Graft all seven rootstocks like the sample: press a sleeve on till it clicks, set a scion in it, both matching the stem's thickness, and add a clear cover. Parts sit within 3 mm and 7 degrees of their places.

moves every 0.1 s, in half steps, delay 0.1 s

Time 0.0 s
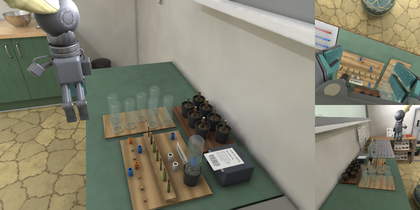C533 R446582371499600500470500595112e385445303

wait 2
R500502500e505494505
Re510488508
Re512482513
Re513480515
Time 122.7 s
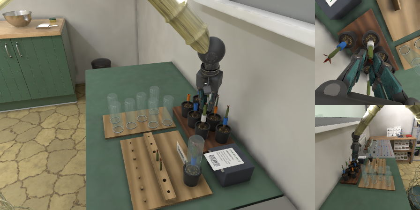C533 R548616429511598518415500553033e452479410

hold
hold
hold
hold
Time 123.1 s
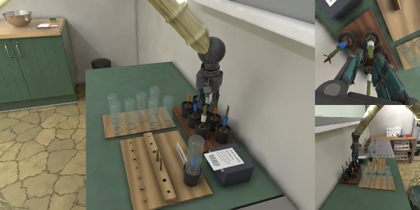C533 R549616429511598518415500553033e452479410

hold
hold
hold
hold
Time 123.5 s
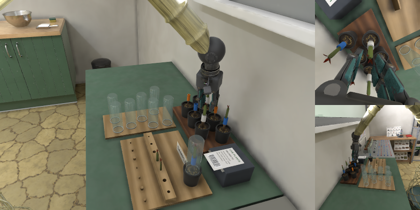C533 R549616429511598518415500553033e452479410

hold
hold
hold
hold
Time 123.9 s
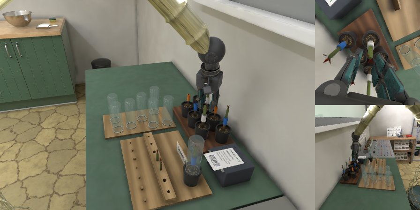C533 R549616429511598518415500553033e452479410

R497486497e497488493
R495466495e490476492
R490438488e474458488
R482416478e460446485
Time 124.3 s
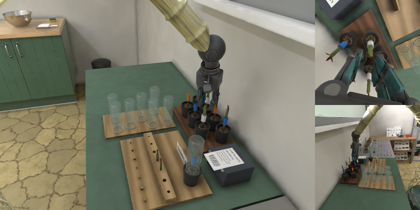C533 R548613428511598518415500553033e451476409

R468410467e451436481
R454420457e447432478
R438458448e455438474
R425500441e467450472
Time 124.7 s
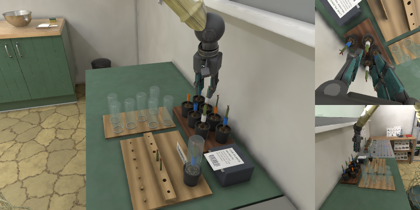C533 R540594420512598519415500553033e439460403

R424536445e488466473
R429558450e508480471
R431572452500500502497e525490469
R434574453500500502497e537492461
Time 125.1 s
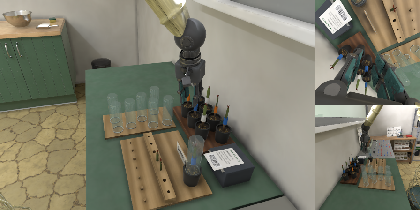C533 R526600410512598519415500553033e438454398

R434574455e552494450
R434574455e567496435
R438572458
R443566461e582510415
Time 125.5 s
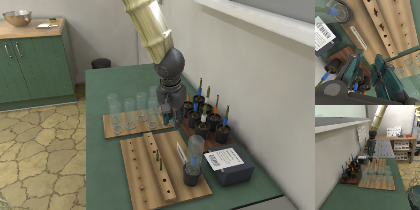C533 R512617400511598518415500553030e450453386

R457548470e578512406
R474528480e574510397
R486512491e545508434
hold
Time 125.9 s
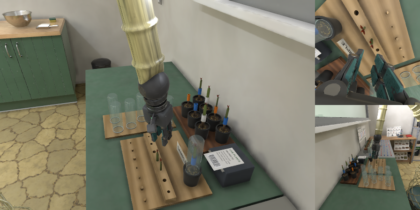C533 R502628393511598518415499553030e470455361

hold
hold
hold
hold
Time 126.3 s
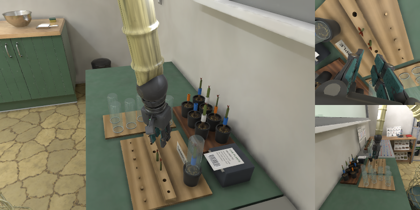C533 R502628393511598518415500553030e470455362

R502500498
hold
R500500500
hold
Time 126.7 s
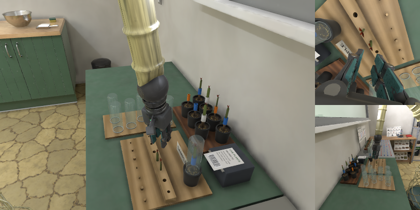C533 R502628393511598518415499553030e469455362

hold
hold
R498510500
R498520500
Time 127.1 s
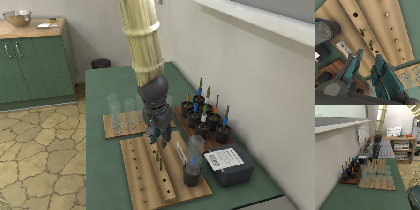C533 R502628392511598518415500553030e472456359

R501534496500500500500e579550392
R503544497e576562404
R500544502e566564424
R497540503e550560447
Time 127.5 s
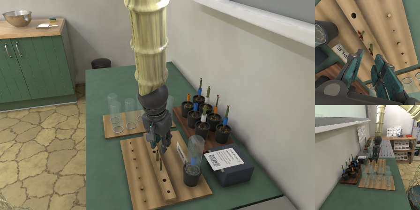C533 R502637392511598518415500553030e488468339

R500532502e534546466
R500522500e521530480
R500510500e511514488
hold
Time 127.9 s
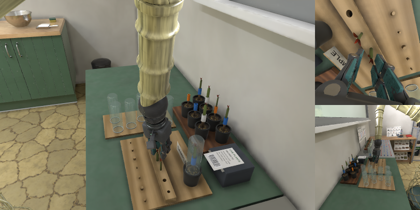C533 R502643392511598518415500553030e492475335

hold
R498498500500500500489
hold
hold
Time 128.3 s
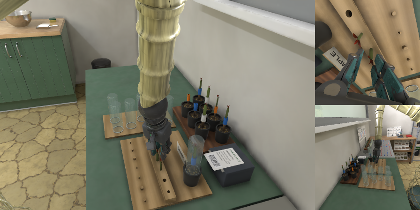C533 R502643392511598518415500553028e493475335

hold
hold
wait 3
R497500503
hold
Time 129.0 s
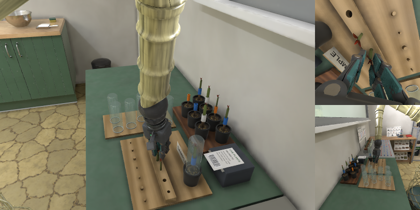C533 R502643392511598518415500553020e493475335

hold
R498496500
R498484500
R498468502
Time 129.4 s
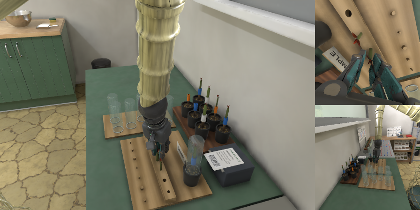C533 R502642392511598518415500553020e493475335

R500446502e453438537
R501434504e445432529
R512438519e464454494
R522450529e495486458
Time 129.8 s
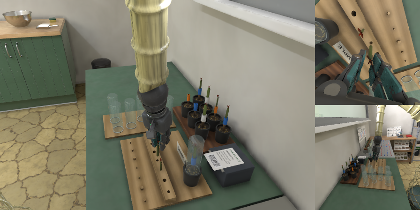C533 R502631393511598518415500553020e484464339

R529456535e514506436
R540458550e526522438
R550456570e530534457
R558462582e528538484
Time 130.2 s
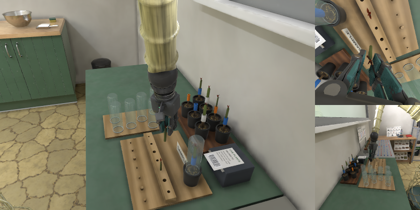C533 R510621403511598518415500553020e486464328

R561468585e525540506
R563472585e524538522
R563474585e522536531
R563476585e520536539
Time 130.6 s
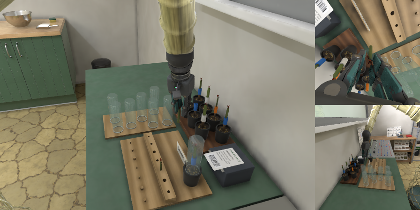C533 R526614424510598518415500553020e493474330

R563476587e517536545
R561476585e514536548
R556480580e511536552
R544486563e507528542
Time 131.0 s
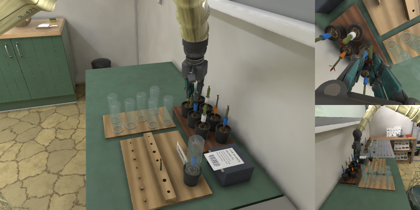C533 R538609440510598518415499553020e496481337

R530492541e503518531
R516496522e502510517
hold
hold
